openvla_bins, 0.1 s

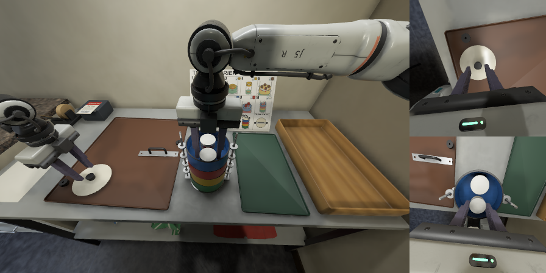R 9 48 390, 0 70 71, 100 4 -4, 49. L -434 124 488, 1 71 71, 5 -71 71, 42. Base. Head 0 45. Camera 501, 0 -71 -71

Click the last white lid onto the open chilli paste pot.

128 128 128 128 128 128 127 128 128 128 128 128 128 84 128 128 128 128 128
